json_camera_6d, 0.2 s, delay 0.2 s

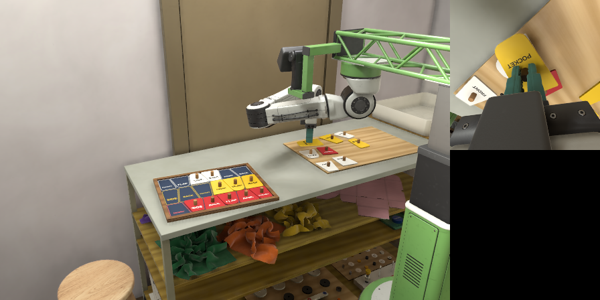R 395 -50 1824, 3 92 39, 13 -40 91, 12. Base. Camera 762, -3 -92 -39
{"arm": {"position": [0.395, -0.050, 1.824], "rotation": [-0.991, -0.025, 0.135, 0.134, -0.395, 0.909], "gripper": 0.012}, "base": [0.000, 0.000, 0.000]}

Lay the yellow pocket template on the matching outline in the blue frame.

{"arm": {"position": [0.303, -0.022, 1.766], "rotation": [-0.981, 0.103, -0.162, -0.190, -0.380, 0.905], "gripper": 0.000}, "base": [0.000, 0.000, 0.000]}
